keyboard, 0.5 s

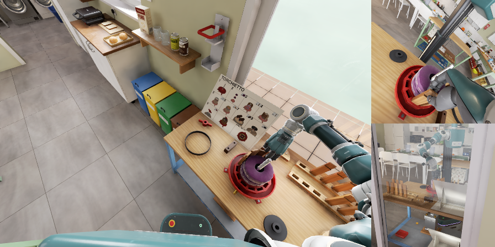R 396 629 263, -1 100 -2, -72 -2 -70, 5, tips 15 36 124, 24 56 125, 6 55 125, -10 43 56, -22 42 51. Base. Camera 821, 0 81 58, 100 0 0

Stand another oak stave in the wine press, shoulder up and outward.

> a1 f1 thumb 0 -10 3 index 1 5 2 middle 1 7 3
